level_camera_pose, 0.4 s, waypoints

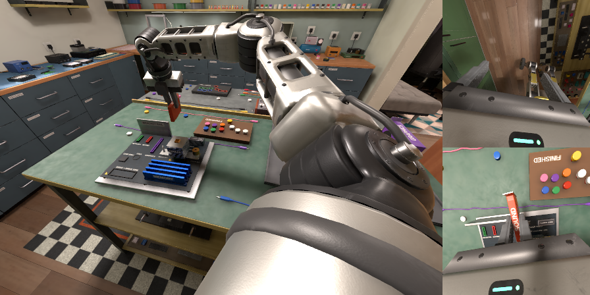R -179 265 568, 3 95 31, 99 0 -10, 13. L -499 120 -204, 0 100 0, 57 0 82, 110. Base. Head -55 40. Camera 438, 0 64 77, 100 0 0
R455566392503595531599500490013 L375530199500600500557500582110 B500500500 E500500

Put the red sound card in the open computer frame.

R430566382506595531598500482000
